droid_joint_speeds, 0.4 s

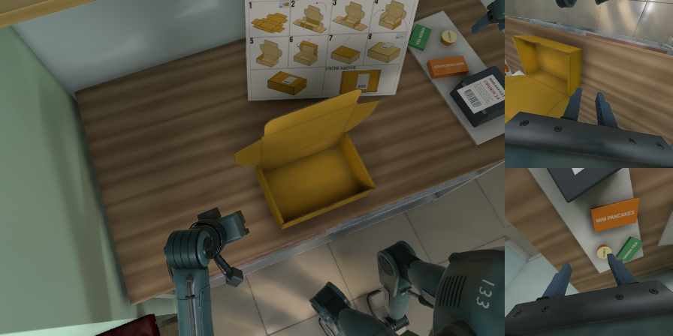R joints 64 65 -48 66 69 -89 19, 522 -567 947, 21 -8 -97, 42 91 2, 66. L joints 60 69 -48 102 101 -84 15, 461 295 984, 15 -45 -88, 29 87 -40, 26. Torso joints 371. Base. Camera 306 355 1793, 27 -19 -94, -57 -82 0

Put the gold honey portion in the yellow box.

[0.00, 0.00, 0.00, 0.01, 0.00, 0.00, 0.00, 0.40, 0.00, 0.00, 0.00, 0.00, 0.00, 0.00, 0.00, 0.76, 0.000, 0.061, -0.044, 0.190]
